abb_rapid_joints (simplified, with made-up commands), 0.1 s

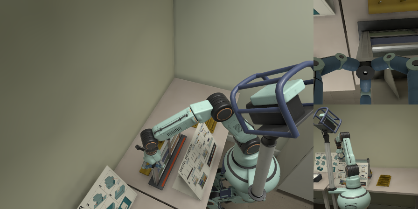R joints -29 19 86 -5 67 165, 445 243 248, 0 0 -100, -70 -72 0, 22, tips 0 -19 131, 17 8 132, -17 9 131. Torso joints 224. Base. Camera 213 721 1266, 24 -65 -72, -96 -27 -8
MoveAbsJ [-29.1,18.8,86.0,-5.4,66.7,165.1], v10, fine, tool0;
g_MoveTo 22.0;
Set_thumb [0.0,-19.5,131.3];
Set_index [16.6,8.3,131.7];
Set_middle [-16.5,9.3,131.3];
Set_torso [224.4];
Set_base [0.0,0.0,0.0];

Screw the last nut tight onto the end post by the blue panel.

MoveAbsJ [-29.2,18.7,85.9,-5.4,66.8,167.4], v10, fine, tool0;
g_MoveTo 7.2;
Set_thumb [0.0,-15.5,129.5];
Set_index [10.4,6.0,127.9];
Set_middle [-11.4,6.4,128.3];
Set_base [0.1,0.0,0.0];
